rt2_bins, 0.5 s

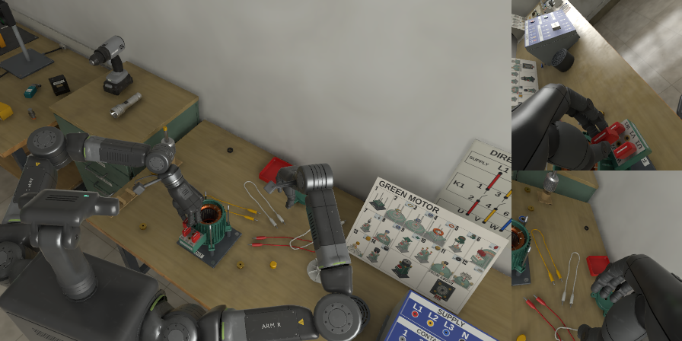R 470 -329 351, 0 0 -100, 82 57 0, 44, tips 15 17 124, 21 76 125, 4 76 125, -12 77 121, -28 79 109. L 375 -56 218, 0 2 -100, 32 95 2, 9, tips 15 -33 124, 24 -58 125, 6 -57 126, -10 -43 56, -22 -42 51. Base. Camera -213 -424 1225, 64 18 -75, 32 -94 5

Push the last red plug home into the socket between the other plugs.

0 128 129 128 128 128 128 136 128 128 128 128 128 128 128 128 128 128 128 128 128 128 128 127 124 109 128 128 128 255 128 128 128 128 128 128 128 128 128 128 128 128 128 128 128 128 128 128
